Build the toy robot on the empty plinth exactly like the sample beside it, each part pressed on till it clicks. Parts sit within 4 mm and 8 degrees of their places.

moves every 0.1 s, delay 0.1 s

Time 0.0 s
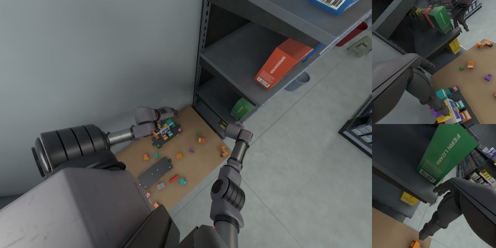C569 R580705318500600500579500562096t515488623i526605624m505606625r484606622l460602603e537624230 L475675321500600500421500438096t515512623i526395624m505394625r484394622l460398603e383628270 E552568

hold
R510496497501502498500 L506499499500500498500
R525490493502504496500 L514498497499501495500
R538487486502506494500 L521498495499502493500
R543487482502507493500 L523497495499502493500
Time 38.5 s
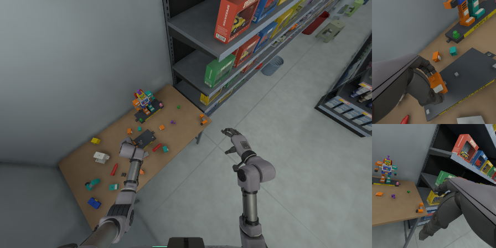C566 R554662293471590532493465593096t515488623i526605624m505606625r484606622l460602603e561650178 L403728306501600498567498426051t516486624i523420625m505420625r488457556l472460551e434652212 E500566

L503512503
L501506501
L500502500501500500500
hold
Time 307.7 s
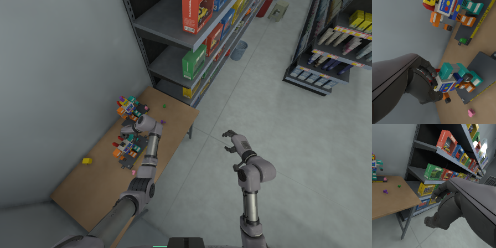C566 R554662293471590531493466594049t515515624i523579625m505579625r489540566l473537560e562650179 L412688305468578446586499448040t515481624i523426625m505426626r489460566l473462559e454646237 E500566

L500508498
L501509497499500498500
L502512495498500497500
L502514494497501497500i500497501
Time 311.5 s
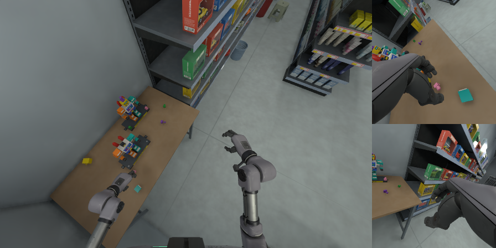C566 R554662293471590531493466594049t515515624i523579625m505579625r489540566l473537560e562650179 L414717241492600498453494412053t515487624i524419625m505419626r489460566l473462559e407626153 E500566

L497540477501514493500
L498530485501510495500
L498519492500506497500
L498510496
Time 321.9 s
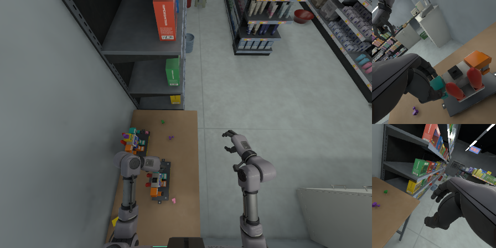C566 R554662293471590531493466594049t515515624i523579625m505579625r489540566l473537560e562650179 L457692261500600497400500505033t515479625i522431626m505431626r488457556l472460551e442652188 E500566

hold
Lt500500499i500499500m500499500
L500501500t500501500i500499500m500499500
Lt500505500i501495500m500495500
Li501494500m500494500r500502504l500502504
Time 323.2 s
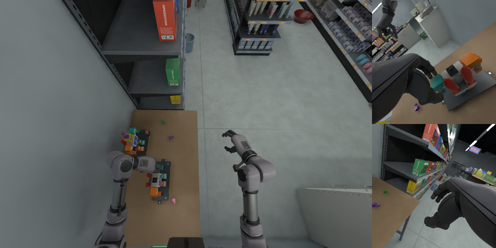C566 R554662293471590531493466594049t515515624i523579625m505579625r489540566l473537560e562650179 L449686260500600497400500505048t515485625i523422626m505422626r489460566l473462559e424649186 E500566

L499499500
hold
hold
hold
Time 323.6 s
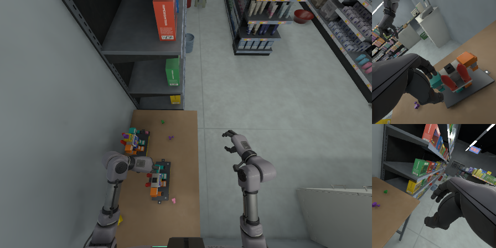C566 R554662293471590531493466594049t515515624i523579625m505579625r489540566l473537560e562650179 L448686259500600497400500505048t515485625i523422626m505422626r489460566l473462559e423649186 E500566

hold
L500505500
L500508500
L500509499499500500500
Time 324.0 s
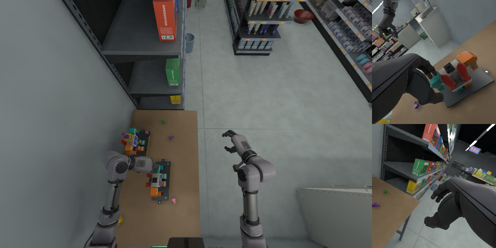C566 R554662293471590531493466594049t515515624i523579625m505579625r489540566l473537560e562650179 L448688260500600497400500505048t515485625i523422626m505422626r489460566l473462559e424649186 E500566

L500508499
L500508499500500501500m500499500
L500510498499500502500m500498500
L499512497499500503500
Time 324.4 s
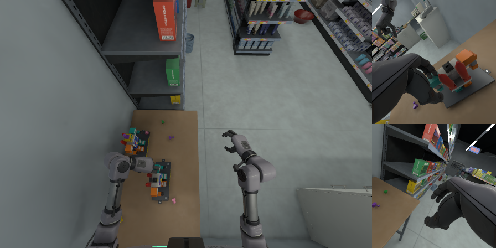C566 R554662293471590531493465594049t515515624i523579625m505579625r489540566l473537560e562650178 L449689260501600497400501505047t515485625i523422625m505423624r489460566l473462559e425649186 E500566

L499514496499500504500i500499500
L498515495m500497502
L498517495499500505500m500496502
L497517494
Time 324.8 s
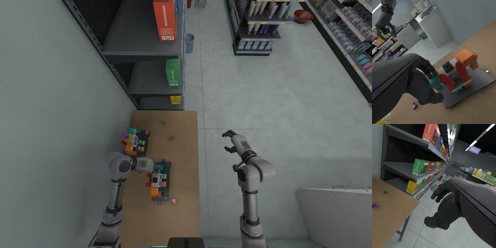C566 R554662294471590531493465594049t515515624i523579625m505579625r489540566l473537560e562650178 L449690260500600497400501505047t515485625i523423624m505424624r489460566l473462559e426650186 E500566

L497516494i500498502m500495503
L496512495499499503500i500497502m500494503
L496507497500500502500i500497503m500493504
L497502498500500501500i500497502m500493503
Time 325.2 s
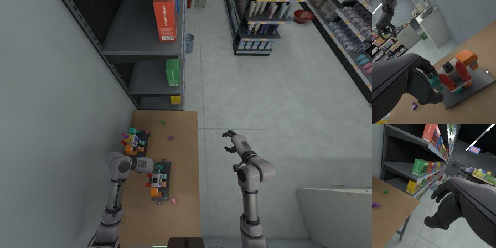C566 R554662293471590531493465594049t515515624i523579625m505579625r489540566l473537560e562650178 L449689259501600496400501505047t515485625i523422625m505423624r489460566l473462559e426650186 E500566

L498497499500500501500m500494503
L499493500
L500490500i500501499m500496501
Lm500502499
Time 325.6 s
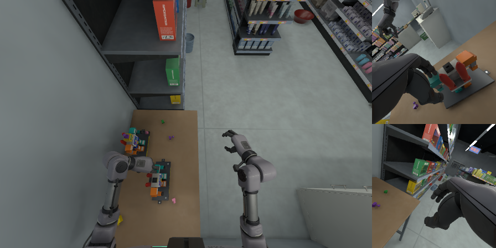C566 R554662293471590531493466594049t515515624i523579625m505579625r489540566l473537560e562650179 L448687259501600496400501505052t515485625i523420626m505417627r489460566l473462559e422649186 E500566

L500497500m500504498
Lm500504498
hold
hold
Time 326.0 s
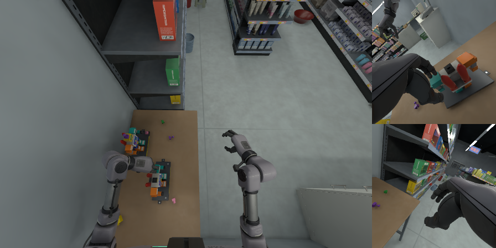C566 R554662293471590531493466594049t515515624i523579625m505579625r489540566l473537560e562650179 L448686259501600496400501505049t515485625i523421625m505421625r489460566l473462559e423649187 E500566

hold
L500501500
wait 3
Lt500501500i500499500m500501500
Lt500507501i501493502m500510497
Lt500516501i501483501m500529479
Lt500522499i502479499m500533460
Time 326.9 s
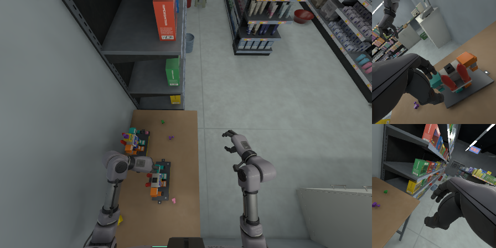C566 R554662293471590531493466594049t515515624i523579625m505579625r489540566l473537560e562650179 L448686259501600496400501505054t515493626i524412627m505435619r489460566l473462559e423649187 E500566

Lt501519497i502483497m500520461
Li501491498m500506473
hold
Lt500502500m500501494
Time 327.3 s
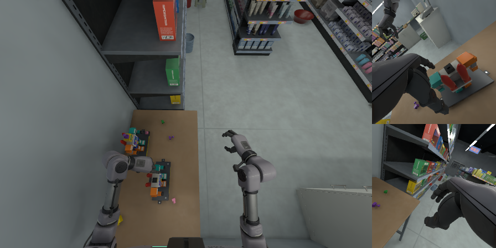C566 R554662293471590531493466594049t515515624i523579625m505579625r489540566l473537560e562650179 L448686259501600496400501505071t515511623i526395624m505456577r489460566l473462559e423649187 E500566

hold
L501496499500499499500t500491501i500505501
L506480496496495497500t500487501i499509501
L512467492490490494500t500489501i499511501
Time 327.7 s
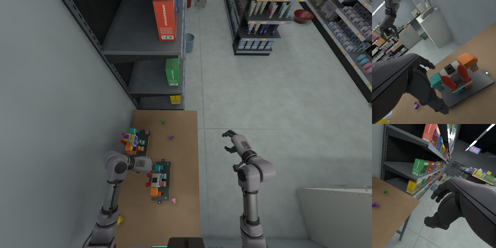C566 R554662293471590531493466594049t515515624i523579625m505579625r489540566l473537560e562650179 L449683259502600495400503502060t516504624i525401626m505456574r489460566l473462559e421648186 E500566

L519471488484485492500t499491500i499510500
L524484485480481490500t499491500i499510500
L527491484478480488500t500490500i499510500
L526492484477479488500t500489500i499510500
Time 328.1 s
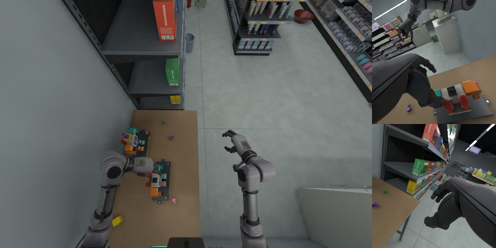C566 R554662293471590531493466594049t515515624i523579625m505579625r489540566l473537560e562650179 L459674252519594472404512475042t515492624i524414626m505456574r489460566l473462559e417647184 E500566

L524491486476480489500t500489500i499510500
L524491486476481489500t500495500
L523491488476482489500t501486498i499515497m500500499r500500499l500500499
L522491489475482489500t500503500i500502500m500501500r500500501l500500501
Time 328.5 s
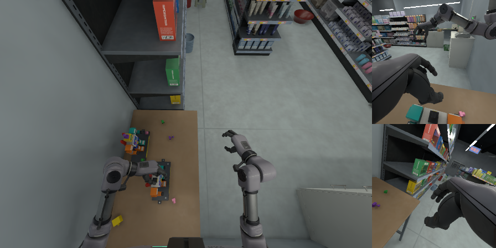C566 R554662293471590531493466594049t515515624i523579625m505579625r489540566l473537560e562650179 L470669246543576451417512446024t515481624i523427625m505456574r489460565l473462559e418645178 E500566

L521491491474482489500t500502500i500501500m500500501r500500501l500500501
L520491491474483490500t499502501i500497501m500500501
L518491492474484490500t501480496i498518495m500500499r500500499l500500498
L517491494474484490500t503462488i497535486m500500497r500500497
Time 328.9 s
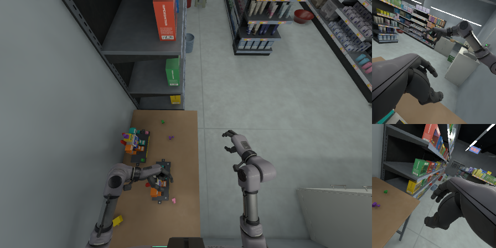C566 R554662293471590531493466594049t515515624i523579625m505579625r489540566l473537560e562650179 L479664241566547441434499425018t515477624i522432625m505457574r489460566l473462560e420644172 E500566

L515491496474484490500t500497500i500501500m500500499r500499500l500500499
L514492496474485489500t499517504i501481506m500500501r500500501l500500501
L513493497473486489500i502479506
L511494498473487489500
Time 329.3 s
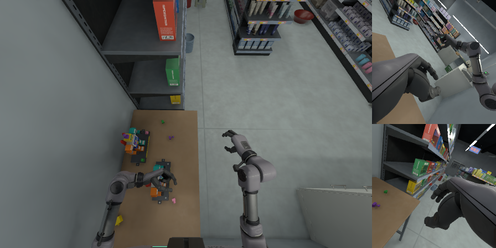C566 R554662293471590531493466594049t515515624i523579625m505579625r489540566l473537560e562650179 L486660240583513446449476417018t515477624i523430625m505457574r489460566l473462559e424642165 E500566

L509495499473487489500t500503500
L508496499473487489500
L508498500473487489500
L506499501473488489500
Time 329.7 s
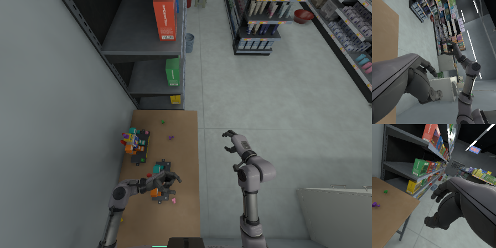C566 R554662293471590531493466594049t515515624i523579625m505579625r489540566l473537560e562650179 L490657240590484460458455422022t515479624i523427625m505457574r489460566l473462559e427640160 E500566

L504500501473489488500
L503502501473489488500
L503504501472489487500
L502505501472489487500
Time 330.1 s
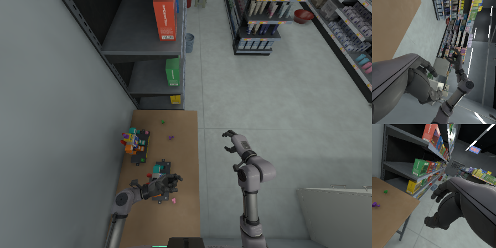C566 R554662293471590531493466594049t515515624i523579625m505579625r489540566l473537560e562650179 L491656242590458487460433437022t515479624i523427625m505457574r489460566l473462559e432636153 E500566

L500507501473489487500
L499509501473489486500
L498511500474490486500
L497513499473490486500
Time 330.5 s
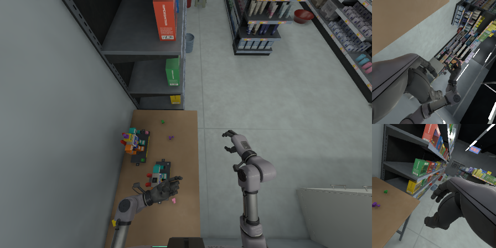C566 R554662293471590531493466594049t515515624i523579625m505579625r489540566l473537560e562650179 L491659244577442525452421463022t515479624i523427625m505457574r489460566l473462559e438632146 E500566

L496514498474490486500
L496516498474489485500
L496518497474490484500
L496519495474490484500
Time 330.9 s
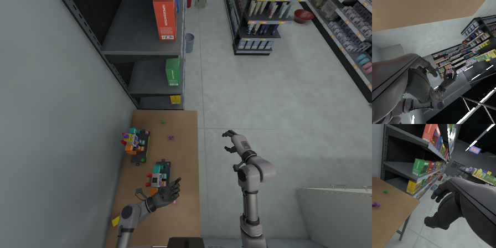C566 R554662293471590531493466594049t515515624i523579625m505579625r489540566l473537560e562650179 L489665244561442554441422482022t515479624i523427625m505457574r489460566l473462559e441629143 E500566

L496520493475490484500
L495522492475489483500
L495523491475489483500
L495525490475489483500
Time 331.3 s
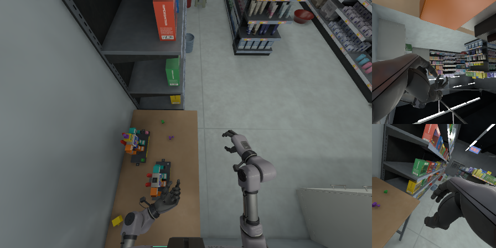C566 R554662293471590531493466594049t515515624i523579625m505579625r489540566l473537560e562650179 L485675242535457584422437500022t515479624i523427625m505457574r489460566l473462559e445625139 E500566

L495526488476489483500
L495527486476488482500
L496527484477488482500
L496527483477488482500
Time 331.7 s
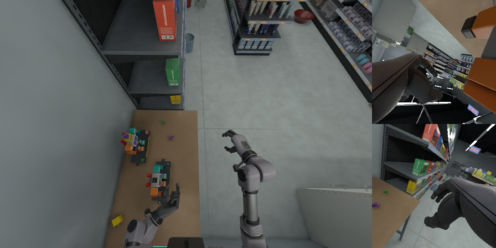C566 R554662293471590531493466594049t515515624i523579625m505579625r489540566l473537560e562650179 L483687237512483598408460504022t515479624i523427625m505457574r489460566l473462559e448622136 E500566

L496529481477487482500
L497529480477487481500
L498529478478487481500
L499530476478486481500
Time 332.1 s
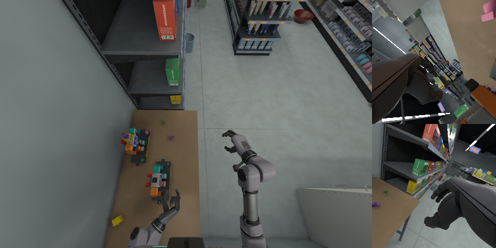C566 R554662293471590531493466594049t515515624i523579625m505579625r489540566l473537560e562650179 L480701229492516598401486495022t515479624i523427625m505457574r489460566l473462559e451620135 E500566

L499530475479485482500
L500531474479485481500
L500531473480485481500
L500534474480485482500
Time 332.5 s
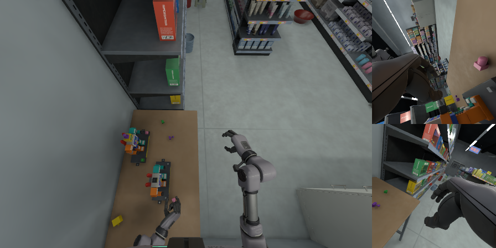C566 R554662293471590531493466594049t515515624i523579625m505579625r489540566l473537560e562650179 L480715217481548586404509474022t515479624i523427625m505457574r489460566l473462559e452619135 E500566

L498536487484487486500
L496534502490491491500
L495525511495496496500
L496515511
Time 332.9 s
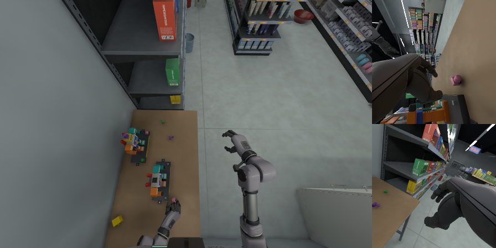C566 R554662293471590531493465594049t515515624i523579625m505579625r489540566l473537560e562650178 L478729215478564574410517459022t515479624i523427625m505457574r489460566l473462559e451626140 E500566

L498507507
L499502503500500500500
L500500500
hold
hold
